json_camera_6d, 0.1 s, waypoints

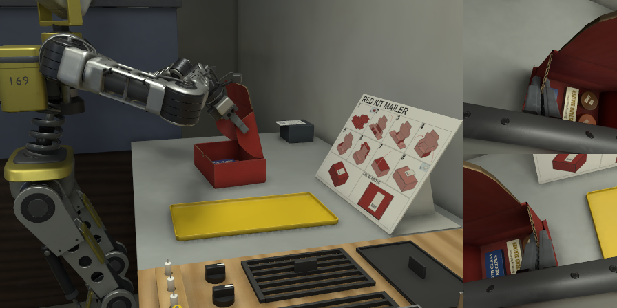R 36 -76 1279, 63 67 39, 27 28 -92, 2. L -35 -136 1484, 61 66 43, 36 25 -90, 2. Base. Camera 465, -1 -96 -28
{"right": {"position": [0.036, -0.076, 1.279], "rotation": [0.728, -0.685, -0.001, 0.266, 0.284, -0.921], "gripper": 0.002}, "left": {"position": [-0.035, -0.136, 1.484], "rotation": [0.700, -0.708, 0.088, 0.365, 0.249, -0.897], "gripper": 0.002}, "base": [0.000, 0.000, 0.000]}

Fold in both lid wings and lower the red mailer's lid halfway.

{"right": {"position": [0.015, -0.055, 1.279], "rotation": [0.570, -0.816, -0.090, 0.271, 0.291, -0.918], "gripper": 0.000}, "left": {"position": [-0.055, -0.115, 1.485], "rotation": [0.537, -0.844, -0.013, 0.359, 0.242, -0.901], "gripper": 0.000}, "base": [0.000, 0.000, 0.000]}
